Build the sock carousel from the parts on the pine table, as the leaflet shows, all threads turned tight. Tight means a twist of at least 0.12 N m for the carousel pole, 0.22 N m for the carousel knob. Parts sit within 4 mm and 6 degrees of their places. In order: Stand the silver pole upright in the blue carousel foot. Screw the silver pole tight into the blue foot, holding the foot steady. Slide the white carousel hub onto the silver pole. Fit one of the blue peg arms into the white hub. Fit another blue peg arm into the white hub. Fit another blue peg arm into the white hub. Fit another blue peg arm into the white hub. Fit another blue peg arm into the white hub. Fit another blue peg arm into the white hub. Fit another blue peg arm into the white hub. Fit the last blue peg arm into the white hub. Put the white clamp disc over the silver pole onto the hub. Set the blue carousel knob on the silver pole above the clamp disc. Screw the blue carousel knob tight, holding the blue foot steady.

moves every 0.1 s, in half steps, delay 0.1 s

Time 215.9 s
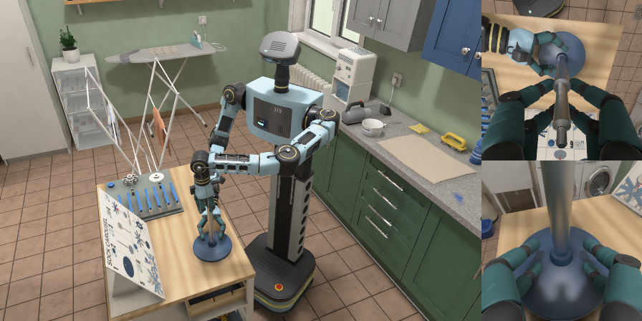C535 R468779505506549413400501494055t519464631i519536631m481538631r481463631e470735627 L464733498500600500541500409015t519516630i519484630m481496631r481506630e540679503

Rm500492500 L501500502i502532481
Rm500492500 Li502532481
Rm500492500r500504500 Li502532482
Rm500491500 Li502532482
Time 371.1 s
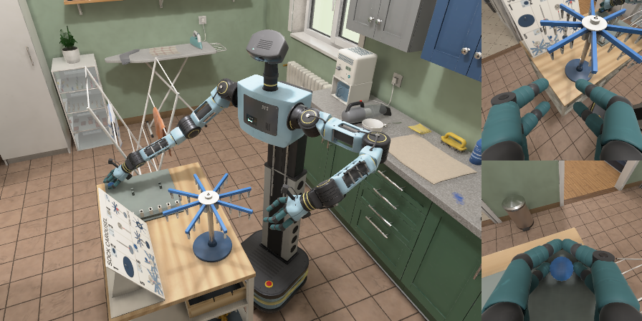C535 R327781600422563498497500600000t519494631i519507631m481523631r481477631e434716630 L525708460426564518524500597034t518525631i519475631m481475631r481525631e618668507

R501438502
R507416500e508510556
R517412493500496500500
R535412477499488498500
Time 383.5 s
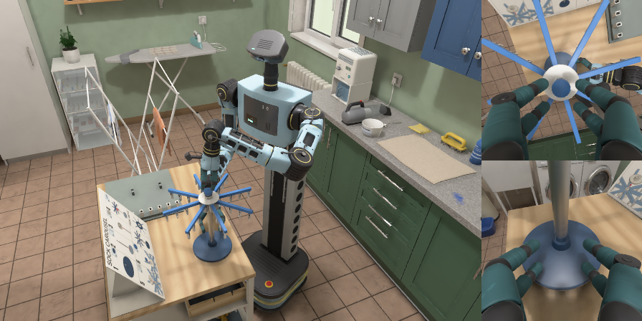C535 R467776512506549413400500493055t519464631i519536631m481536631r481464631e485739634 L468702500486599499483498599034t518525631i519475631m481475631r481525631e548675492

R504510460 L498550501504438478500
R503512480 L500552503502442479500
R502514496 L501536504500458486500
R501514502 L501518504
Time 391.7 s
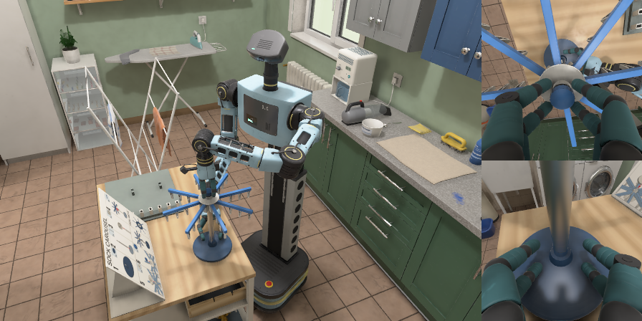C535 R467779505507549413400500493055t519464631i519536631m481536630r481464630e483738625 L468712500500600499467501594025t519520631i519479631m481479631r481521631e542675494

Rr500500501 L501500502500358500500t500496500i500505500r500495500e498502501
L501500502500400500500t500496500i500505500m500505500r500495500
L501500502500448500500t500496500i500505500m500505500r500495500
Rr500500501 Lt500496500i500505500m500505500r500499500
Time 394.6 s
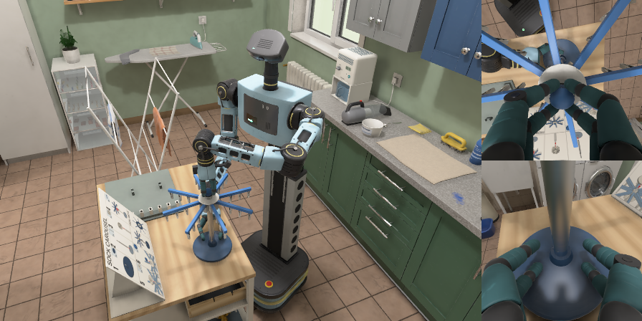C535 R468779505507549413400500493055t519464631i519536631m481536631r481464631e483738625 L468713500500600500510500401005t519511629i519490630m481490630r481511630e543672494

Rm500499501 L500496500502648499500
L500498500502648499500e500492500
L500498500500648500500
Rm500499500 L500498500500642500500t499492497i500515493m500514493r500484492
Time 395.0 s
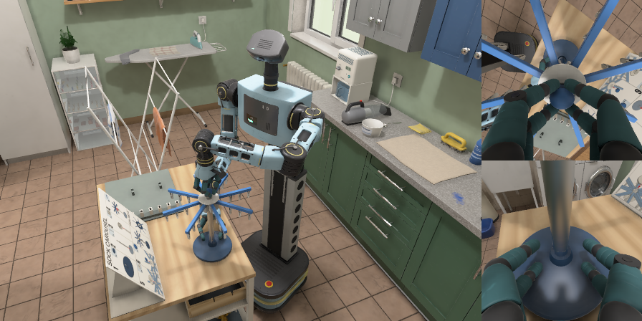C535 R468779505506549413400500493055t519464631i519536631m481536631r481464631e483738626 L468713500501600500430500428004t519511629i519490630m481489630r481511630e543671494

Rr500500499 L500496500500604500500t500497499i500505498m500505498r500494498
R501508502 L500498500500562500500t500501500i500499500m500499500r500501500
Lt500503500i500497500m500497500r500503500
Lt500505500i500496500m500496500r500505500
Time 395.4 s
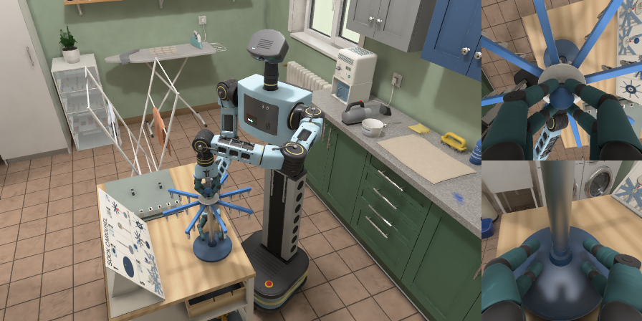C535 R467779505506549413400500493055t519464631i519536631m481536631r481463631e483738625 L468713500501600500401501487007t519511630i519488631m481488630r481513631e543671494

Lt499508501i500493500m500493500r500507500
Rr500501501 Lt499508501i500492500m500492500r500507500
Lt500504501i500495500m500493500r500504500
Rm500500499 L501498502500492500500i500498500m500498500
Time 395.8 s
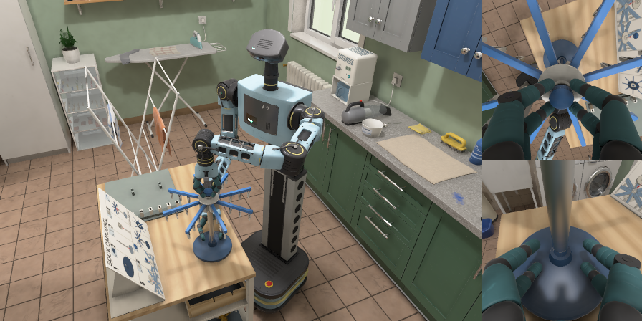C535 R467779505506549413400500493055t519464631i519536631m481536631r481463631e484738626 L468712500500600499400500491022t519519630i519481631m481481630r481519631e543671494

L501498502500452500500
L501500502500404500500
L500500500500368500500e496498501
Rm500500501 L500500500498354501500
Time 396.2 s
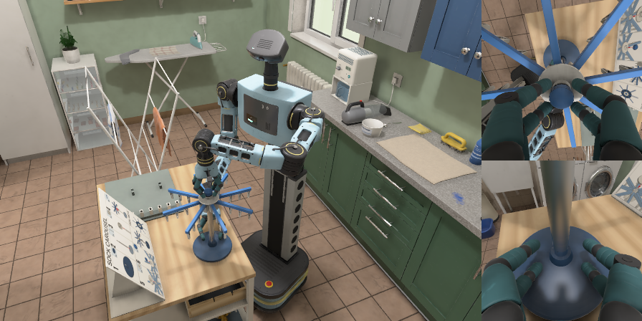C535 R468779505507549413400501493055t519464631i519536631m481536630r481464631e483738626 L468712500500600500405500468025t519520631i519479631m481479630r481521631e543671494

L500500500498352501500
L501500502498352501500
L501500502500352500500e498504501
L501500502500350500500
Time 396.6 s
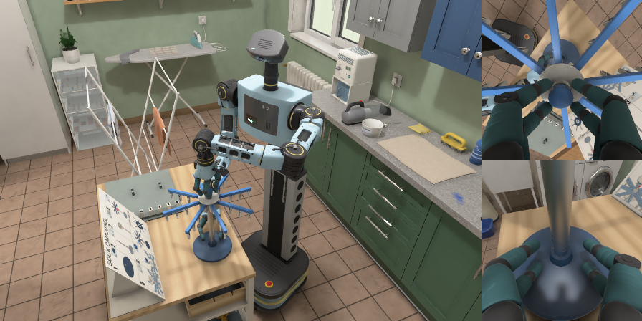C535 R468779505507549413400500493055t519464631i519536631m481536631r481464631e483738626 L468712500500600499463499407025t519520631i519479631m481479630r481521631e543671494

L500500500500350500500
L500500500500350500500e500498500
L500500500500352500500
L501498502500352500500
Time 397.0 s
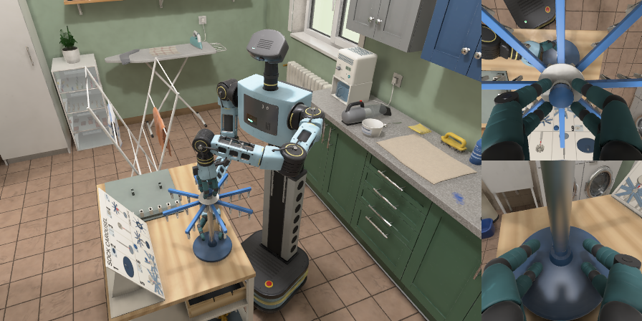C535 R468779505506549413400500493055t519464631i519536631m481536631r481464631e483738626 L468712500500600499548499413025t519520631i519479631m481479630r481521631e543672494

L501498502498352501500
L501500502498350501500
Rm500499500 L498500501498350501500
L498500501501350502500e498506501
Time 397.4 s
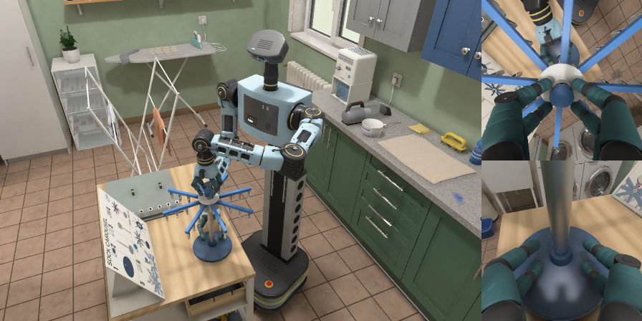C535 R468779505506549413400500493055t519464631i519536631m481536631r481464631e483738626 L468712500501600499598499481025t519520631i519479631m481479630r481521631e542672494

L500500500500352503500
L500500500498352501500
L501500502498352501500e500500500
L501500502500350500500
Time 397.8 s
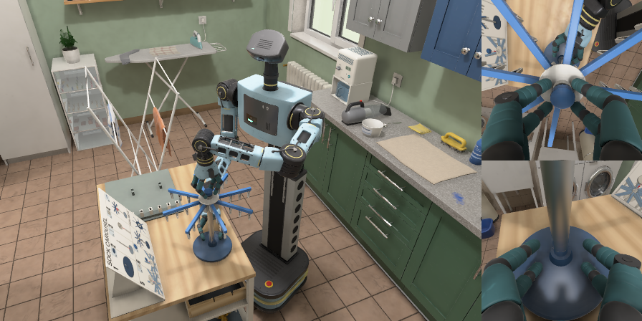C535 R467779505506549413400500493055t519464631i519536631m481536631r481464631e483738626 L468712500500600499577500564025t519520631i519479631m481479630r481521631e542674494

L501500502500350500500
L500500500498350501500
L500500500498352501500
L501500502498352501500t500495500i500504500m500503500r500496500e498506501
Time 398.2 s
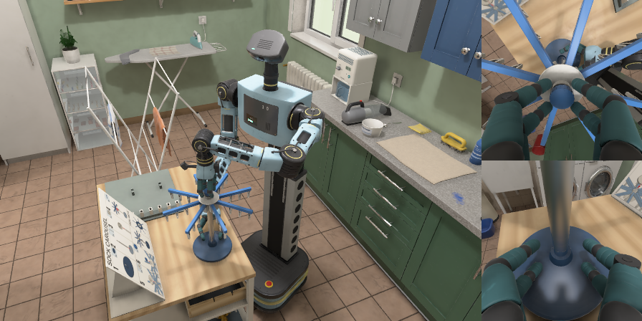C535 R467779505506549413400500493055t519464631i519536631m481536631r481464631e483738626 L468712500501600500499500600025t519520631i519479631m481479630r481521631e542674494

L501498502498352501500
L501500502498360501500t500495500i500504500m500503500r500496500
L501500502500400500500t500495500i500504500m500503501r500496500
L501500502500446500500t500495500i500504500m500503500r500496500
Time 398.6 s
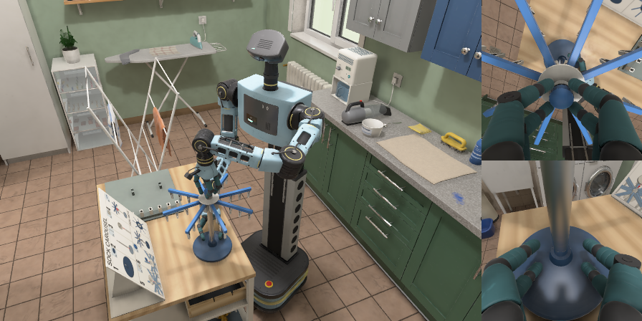C535 R468779505506549413400500493055t519464631i519536631m481536631r481464631e483738626 L468712500500600499423501564017t519516631i519483631m481482630r481517631e542675494

Lt500495500i500504500m500504500r500496500
Lt500497500i500504500m500504500r500496500
Lt499499500i500501500m500501500r500499500
L500500500500510500500t499494497i500509496m500508497r500491496
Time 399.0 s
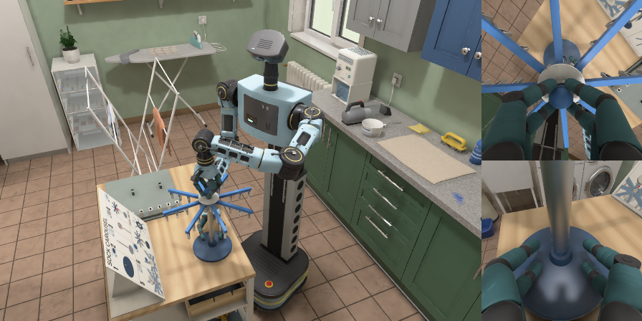C535 R467779505507549413400500493055t519464631i519536631m481536631r481464631e483738626 L468712500500600499410501544009t519511631i519486631m481484631r481514631e542676495

L500500500500550500500t500489494i500517492m500516492r500483492e502492499
L500500500500596500500t500486492i500521489m500522489r500479489
Rm500500501 L501498502500630500500t500489495i500516492m500517492r500484492
Rr500501500 L501498502502644499500t499489495i500518491m500518492r500482491
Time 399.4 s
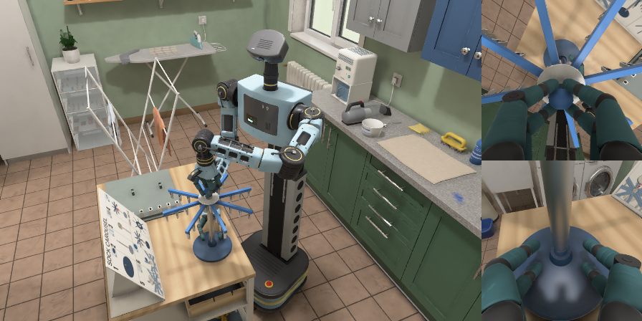C535 R467779505507549413400500493055t519464631i519536631m481536631r481464631e483738626 L468713500501600499423501564003t519508629i519489630m481487630r481511630e542675494

L500498500502648499500i500519491r500481491
L500498500502650499500e502488499
L500498500500648500500
L500498500501648502500
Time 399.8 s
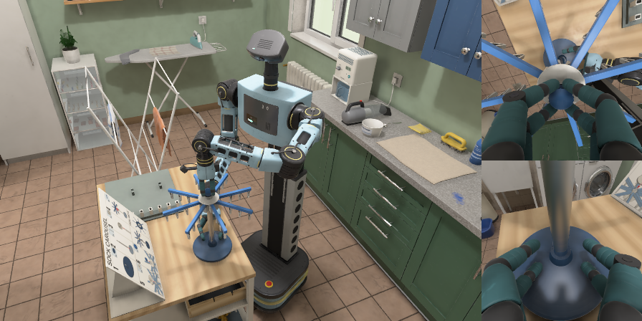C535 R468779505506549413400500493055t519464631i519536631m481536632r481464631e484738626 L468713500501600499498501600003t519508629i519489630m481488630r481511630e542675494

Rm500500499 L500498500502648499500
L500498500502648499500
L500498500502648499500e502488499
L500498500500648500500
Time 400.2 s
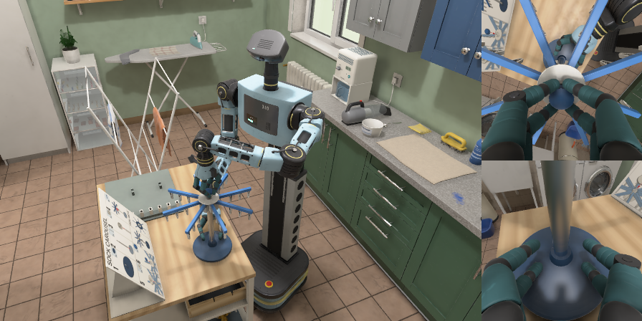C535 R468779505506549413400500493055t519464631i519536631m481536631r481464631e483738626 L468713500500600499575500566003t519509630i519490630m481488630r481511630e542674494

Rm500499500 L500498500500648500500
L500498500500648500500
Rm500499501 L499498498502650499500
L497498500502650499500
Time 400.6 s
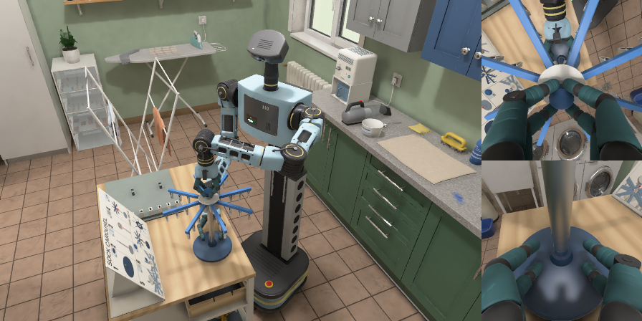C535 R468779505507549413400501493055t519464631i519536631m481537631r481464631e483738626 L468713500500600499599500484003t519509630i519490630m481488630r481511630e543672494

Rr500499500 L498498501502648499500e500490500
L498498501500648500500
L498498501500648500500
Rm500499500 L498498501500648500500
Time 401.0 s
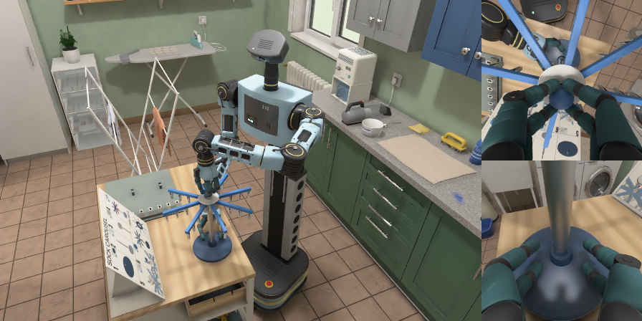C535 R468779505506549413400500493055t519464631i519536631m481536631r481464631e483738626 L468713500500600500551500414003t519509630i519489630m481488630r481511630e543672494

L498498501500648500500
L498498501500648500500
L498498501500648500500e497490500
L498498501500648500500
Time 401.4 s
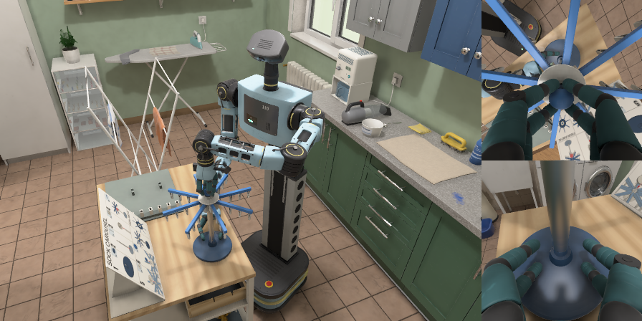C535 R467779505506549413400500493055t519464631i519536631m481536631r481464631e483738626 L468713500500600500467500406003t519508630i519489630m481488630r481511630e543672494

Rr500500501 L498498501500648500500
L500498503500642500500t499492497i500514494m500514494r500485493
L500498503500606500500t500497499i500505498m500505498r500495498
L500498503500562500500t500501500i500499500m500499500r500501500
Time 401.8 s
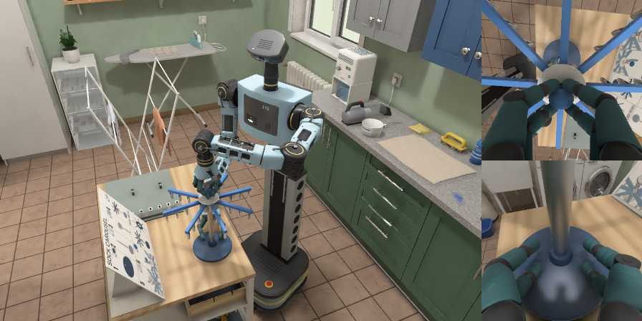C535 R467779505506549413400500493055t519464631i519536631m481536631r481464631e483738626 L468713500500600500406500465003t519509630i519489630m481488630r481511630e543671494

Lt500503500i500497500m500497500r500503500
Lt500505500i500496500m500496500r500505500
Lt499510500i500493500m500492500r500508500
Lt499511500i500492500m500491500
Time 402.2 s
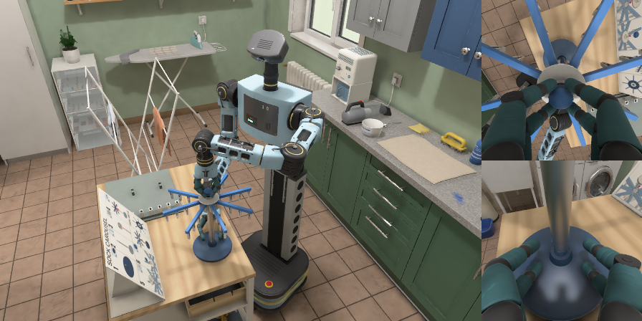C535 R467779505507549413400501493055t519464631i519536631m481536631r481464631e483738626 L468713500500600500400500491010t520512630i519485630m481485630r481515630e543671494

Lt499506501m500495501r500504501
Rr500501500 L500500500500492500500i500498501m500500501
L502500499500452500500
L502500499500404500500e502496499
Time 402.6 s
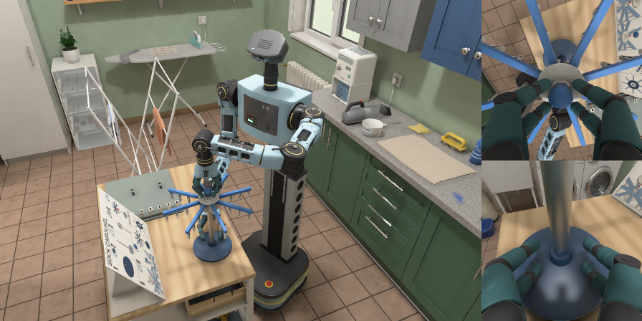C535 R467779505507549413400501493055t519464631i519536631m481536631r481464631e483738626 L468713500500600500400500490027t518521631i519478631m481478631r481521631e543671494

L501498502498368501500i500501500
L501498502498354501500
L501500502500352500500
L500500500500352500500
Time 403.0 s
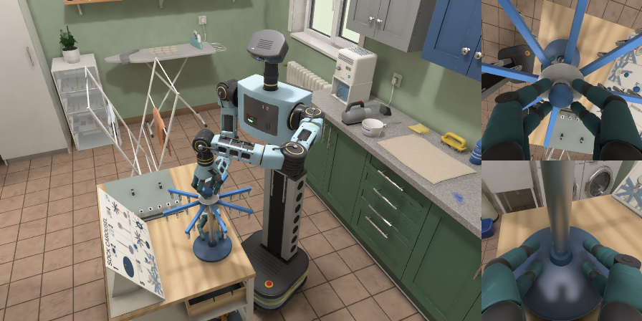C535 R468779505506549413400500493055t519464631i519536631m481536631r481464631e483738626 L468712500500600499427499432026t518521631i519479631m481479631r481521631e543671494

L500500500500352500500e494502502
L500500500500350500500
L501500502500350500500
L501500502500350500500
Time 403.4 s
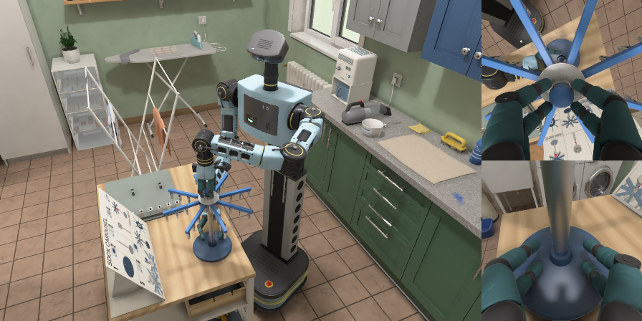C535 R468779505506549413400500493055t519464631i519536631m481536631r481464631e483738626 L468713500500600499506499400026t518521631i519479631m481479631r481521631e543671494

L501500502500352500500e500498500
L500500500500350500500
L502500499500350500500
L502500499500350500500
